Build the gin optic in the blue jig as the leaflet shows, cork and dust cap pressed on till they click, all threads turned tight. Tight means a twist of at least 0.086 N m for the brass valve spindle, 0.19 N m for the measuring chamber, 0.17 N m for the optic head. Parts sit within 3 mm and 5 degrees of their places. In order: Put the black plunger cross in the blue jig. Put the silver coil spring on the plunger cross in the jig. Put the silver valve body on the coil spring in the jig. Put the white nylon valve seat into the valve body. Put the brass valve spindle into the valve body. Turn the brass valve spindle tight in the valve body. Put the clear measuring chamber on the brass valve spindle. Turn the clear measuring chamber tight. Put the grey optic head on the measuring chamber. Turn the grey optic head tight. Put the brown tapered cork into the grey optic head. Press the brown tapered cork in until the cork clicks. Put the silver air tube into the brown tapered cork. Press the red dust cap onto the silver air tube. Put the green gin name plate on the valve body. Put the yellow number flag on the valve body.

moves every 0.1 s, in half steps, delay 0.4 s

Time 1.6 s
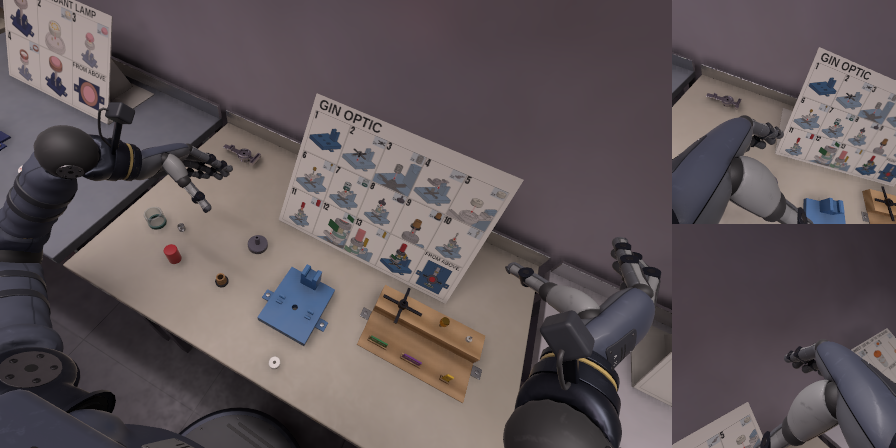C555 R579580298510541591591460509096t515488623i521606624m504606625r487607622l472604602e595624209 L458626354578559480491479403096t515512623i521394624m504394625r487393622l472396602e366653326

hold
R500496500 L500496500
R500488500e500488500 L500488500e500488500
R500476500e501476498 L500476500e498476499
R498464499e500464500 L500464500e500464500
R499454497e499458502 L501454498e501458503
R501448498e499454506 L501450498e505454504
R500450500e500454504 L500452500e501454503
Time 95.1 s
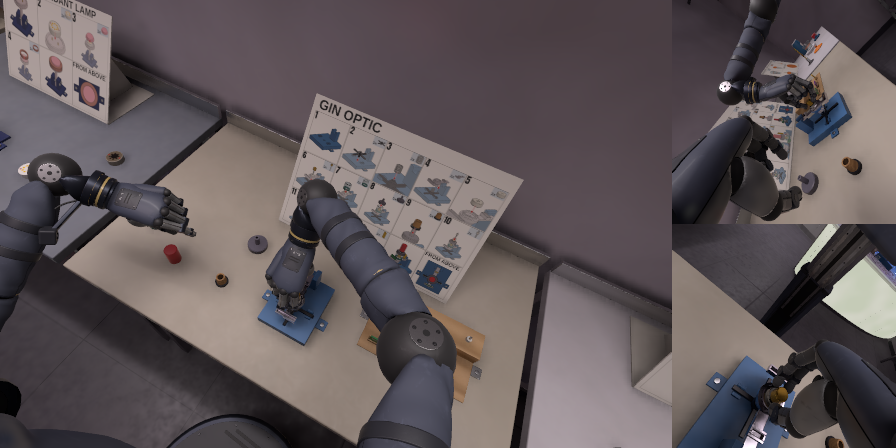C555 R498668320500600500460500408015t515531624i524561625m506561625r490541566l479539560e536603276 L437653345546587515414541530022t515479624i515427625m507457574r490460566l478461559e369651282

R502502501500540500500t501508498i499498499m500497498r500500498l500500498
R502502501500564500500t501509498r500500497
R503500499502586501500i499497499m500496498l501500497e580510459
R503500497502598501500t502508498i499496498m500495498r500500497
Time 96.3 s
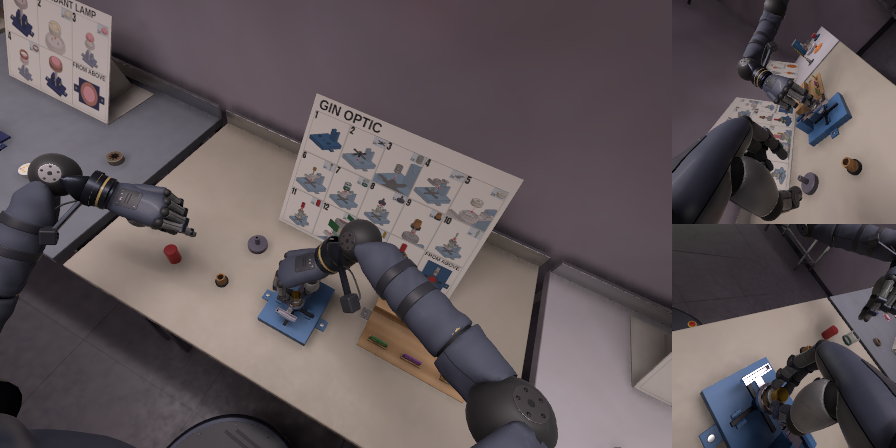C555 R498668320501600500401501515010t515533624i524558625m506559625r490540560l479540554e568604255 L437653345546587515414541530022t515479624i515427625m507457574r490460566l478461559e369651282

R499502497500566500500
R501500498500568500500r499501499l500501499
R499500497500578500500
R498502499500592500500
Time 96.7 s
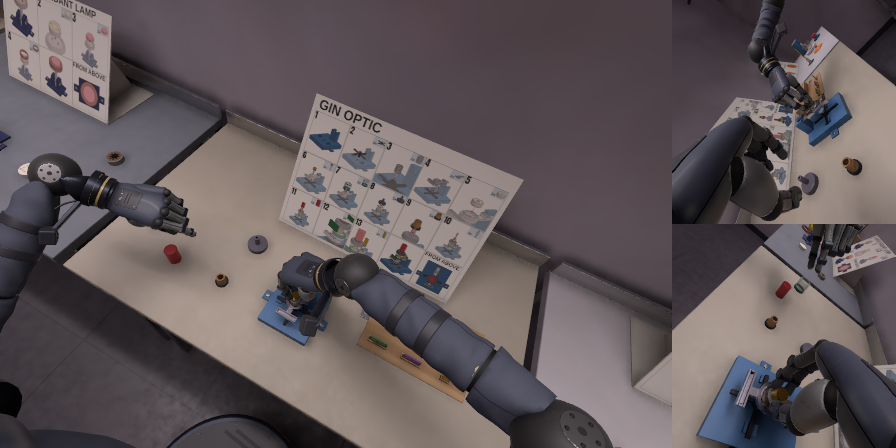C555 R498668319501600500425501566010t515533624i524558625m506558625r490541557l479540552e572600251 L437653345546587515414541530022t515479624i515427625m507457574r490460566l478461559e369652282

R497502501501600498500
R497502501501604498500
R498500499501604498500
R498500499499604497500e420542547
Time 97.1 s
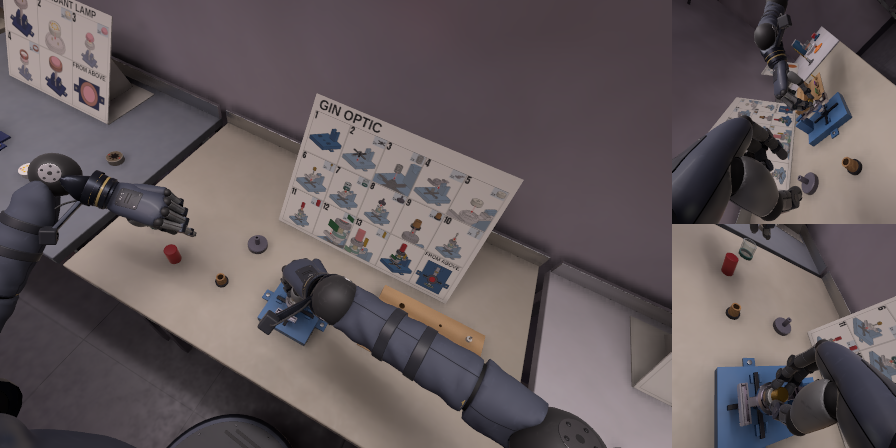C555 R498668319500600499469500595010t515533624i524558625m506558625r490542556l478542551e570608250 L437653345546587515414541530022t515479624i515427625m507457574r490460566l478461559e369652282

R498500499499598497500
R498500499498590499500
R499500497498570499500e440516530
R499500497498548499500e461492529
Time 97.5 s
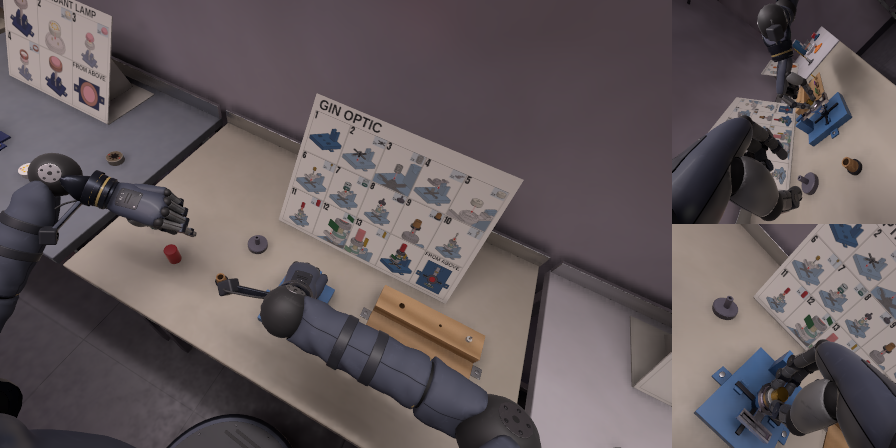C555 R498668319499600501543500590010t515533624i524558625m506559625r490542556l478542551e557619258 L437653345546587515414541530022t515479624i515427625m507457574r490460566l478461559e369651282

R501500498499526497500t502506498m500496499r500501499
Ri499496499m500497499r500501500
R499500497498502499500
hold
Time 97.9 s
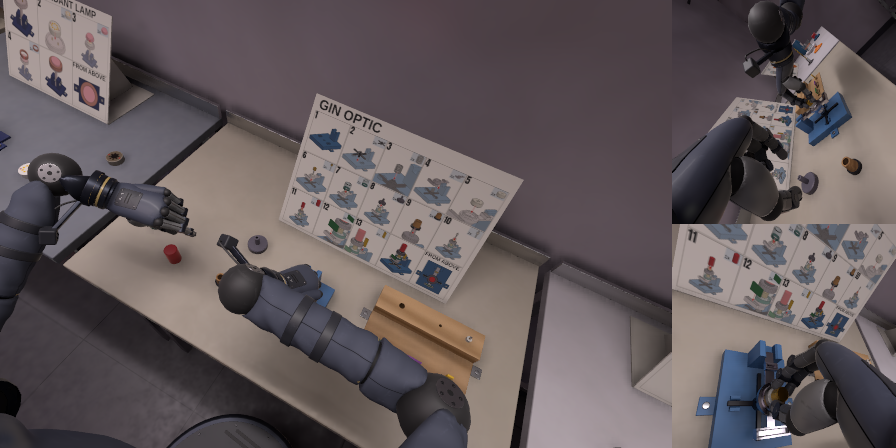C555 R498668319500600501586500552010t515533624i524558625m506559625r490542556l478542551e544623264 L437653345546587515414541530022t515479624i515427625m507457574r490460566l478461559e369651282

Rl500500501
R500500500t501503499i499498499m500498499e503492503
Rt500501500i500499500m500499500l500500499e505488504
R500500500500498500500t500499500i500501500m500501500l500500499e506484505
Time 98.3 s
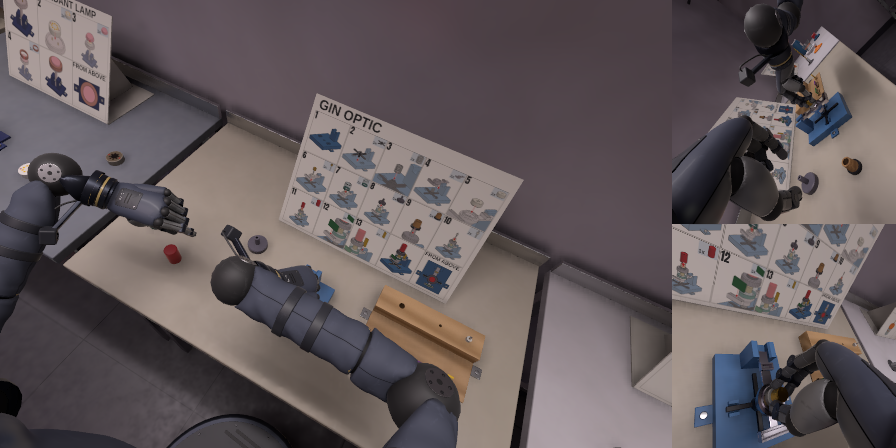C555 R498668319500600500589499545010t515533624i524558625m506559625r490543556l478542551e543622265 L437653345546587515414541530022t515479624i515427625m507457574r490460566l478461559e369651282

R500500500500496500500t500497500i500503500m500503500e506482505
R501500498500486500500t500496500i500504500m500504500e515482500
R501500498500466500500m500504500
R501500498500442500500t500499500i500502500
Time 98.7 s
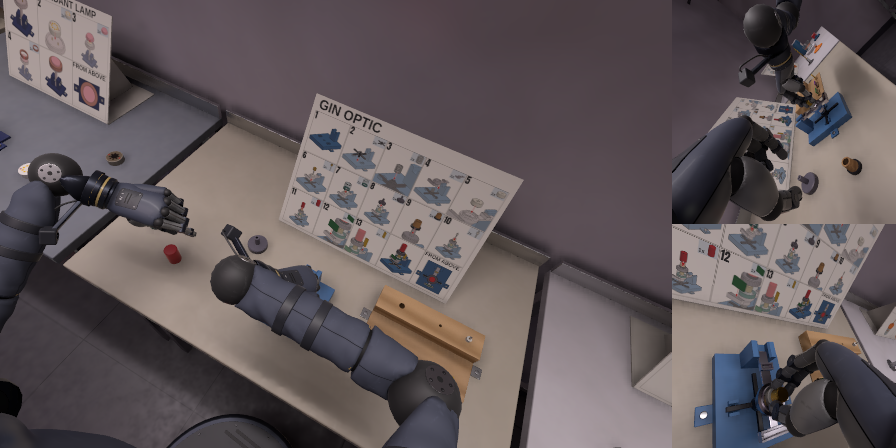C555 R498668319501600500589499545012t515532624i524559626m506559625r490543556l478542551e544620266 L437653345546587515414541530022t515479624i515427625m507457574r490460566l478461559e369651282

R503500499499420502500i500503500m500503500r500498504l500500501
R503498499499406502500i499503500r500500504l501498505
R503498499500400500500t500500501r500499505l502497505
R501498498500398500500t500499501l501498506
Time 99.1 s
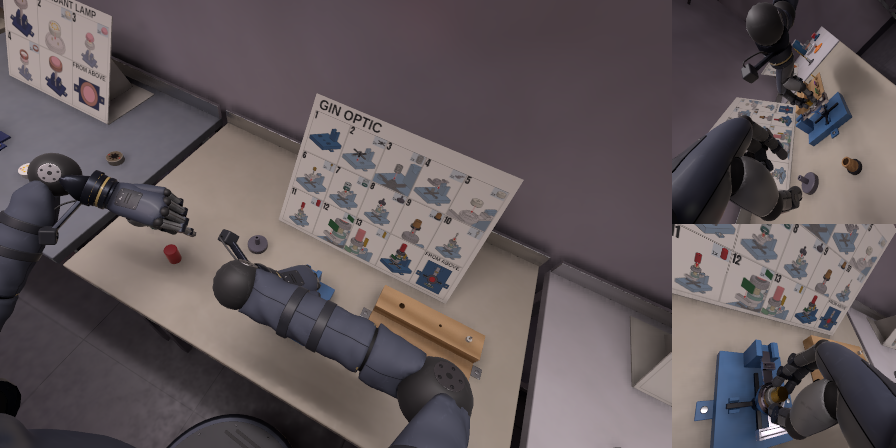C555 R498668319501600500580499560019t515529624i525563626m506563625r490543556l478542550e550616265 L437653345546587515414541530022t515479624i515427625m507457574r490460566l478461559e369651282

R501500498499398502500m501500500l500500503e561454457
R502498501499402502500r500500502l500500503
R502498501499408502500r500500502
R502500501501414503500r500500502e517440497
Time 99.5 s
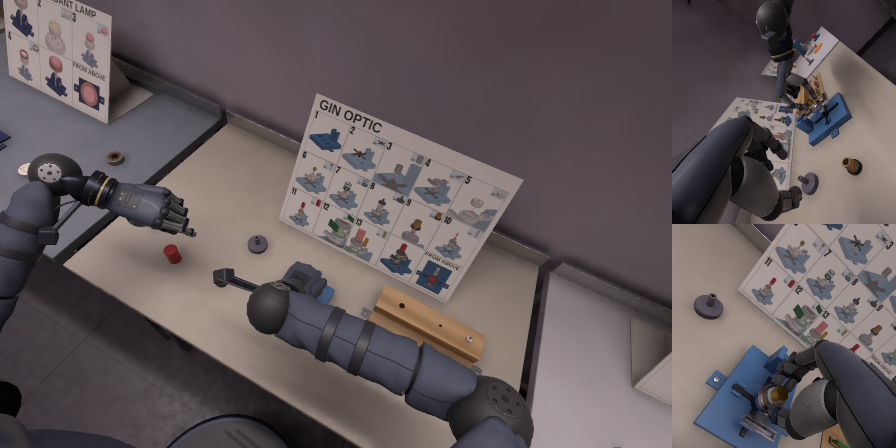C555 R498668319501600500523500597022t515529624i524566626m506566625r490542561l479539555e565609256 L438653345546587515414541530022t515479624i515427625m507457574r490460566l478461559e369651282

R501498503501426503500r500500502l501500501
R503496503501436503500r500499501
R501498503499440502500r500499501
R500500504500438500500r500499501e492536503
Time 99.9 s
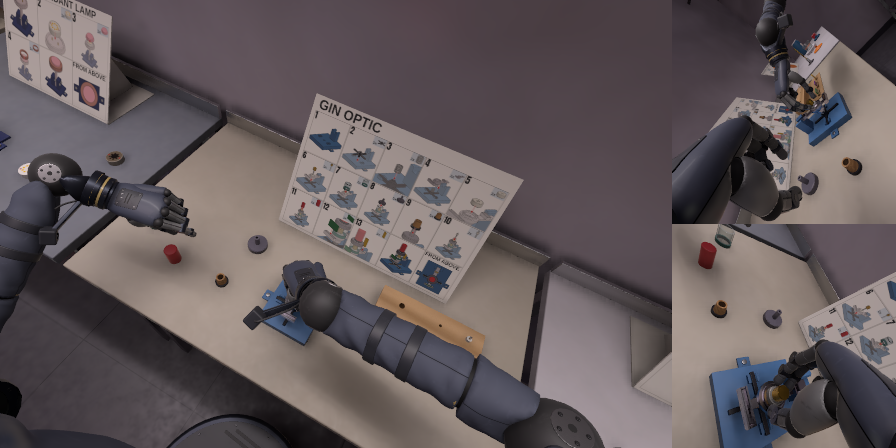C555 R498668319501600499454501589023t515528625i524566626m507565625r490542564l478539558e572597252 L438653345546587515414541530022t515479624i515427625m507457574r490460566l478461559e369651282

R499500502500432500500e489578495
R500500500499428502500e477584503
R502500501499418502500
R500500500500406500500
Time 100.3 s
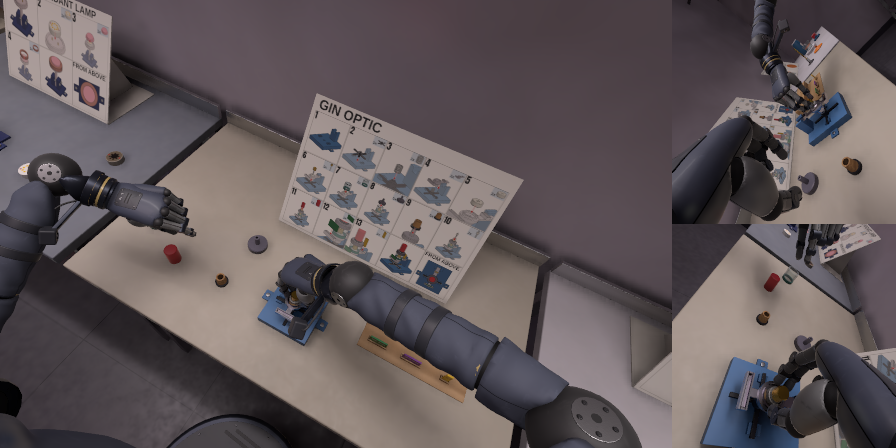C555 R498668319501600500418501558023t515528625i524566626m507565625r490541565l479539559e571595254 L437653345546587515414541530022t515479624i515427625m507457574r490460566l478461559e369651282

R497500501500400500500
R497500503500398500500
R499500502501398498500e411486567
R500500500501398498500
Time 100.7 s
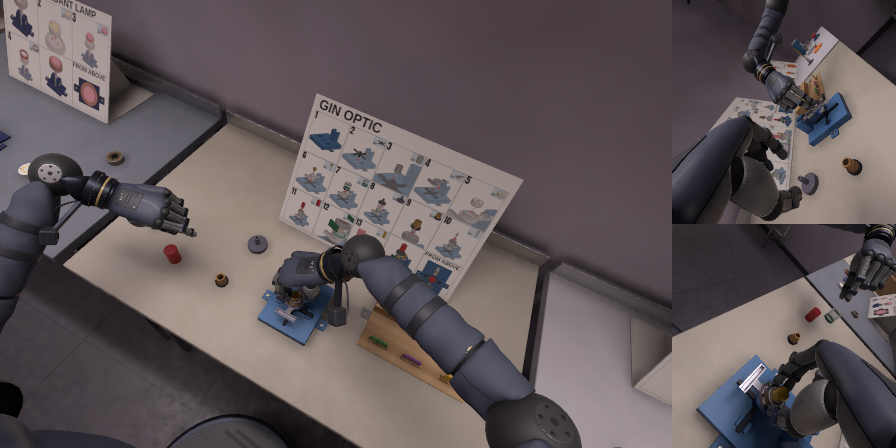C555 R499668319500600500400500504023t515528625i524566626m507565625r490540566l479539559e563607258 L438653345546587515414540530022t515479624i515427625m507457574r490460566l478461559e369652282

R502500501499410497500
R501500503500424496500
R501500503502452496500
R502500501
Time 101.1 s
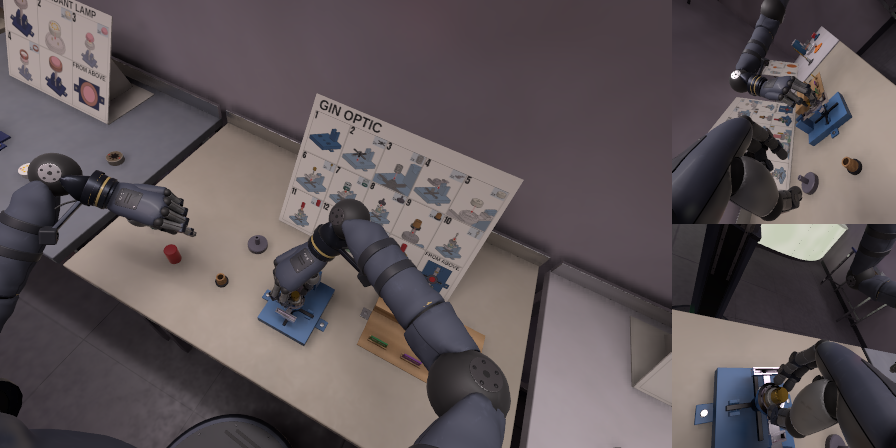C555 R498668320499600500424499435023t515528625i524566626m507565625r490540566l479539559e546606271 L437653345546587515414540530022t515479624i515427625m507457574r490460566l478461559e369651282

Re498490504
R503500499501500498500
hold
Rt500504500i500497500m500497500
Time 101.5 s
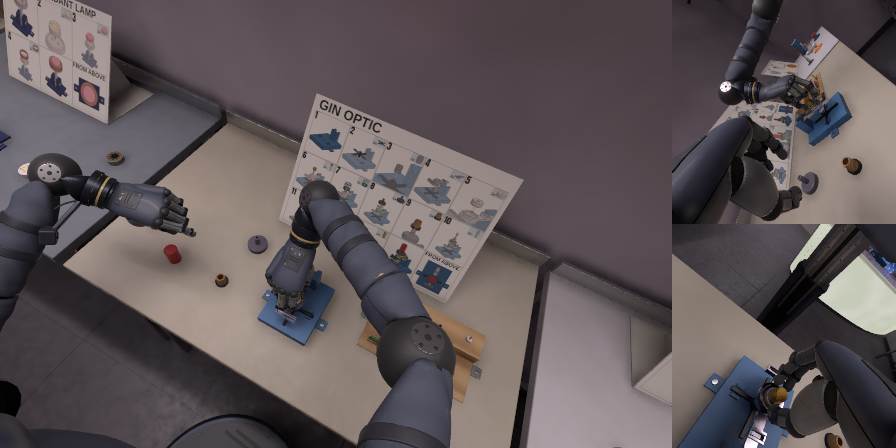C555 R498668320499600500460499408023t515528625i524566626m507565625r490540566l479539559e536605275 L437653345546587515414541530022t515479624i515427625m507457574r490460566l478461559e369651282

Rt500506500i500494500m500495500
Rt500506500m500495500
Rt500506500i500494500m500494500
Rt500501500i500494500m500494500
